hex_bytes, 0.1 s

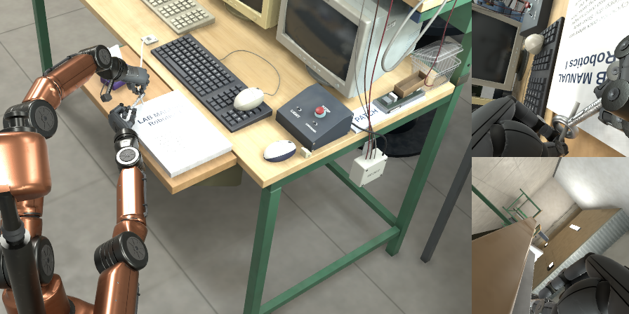R -192 1345 1505, 41 3 91, -90 -14 41, 0, tips 13 31 104, 14 47 105, 6 37 57, -8 35 51. L -177 1347 1587, 1 93 36, -97 10 -24, 0, tips 12 -34 105, 14 -42 105, 5 -38 53, -8 -36 47. Camera 1399, 5 71 70, 100 -8 0

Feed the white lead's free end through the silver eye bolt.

8128038008038147F4FFF8008008008008008008008008008008008007FF807805800800800FFF800800800800800800800800800800800800
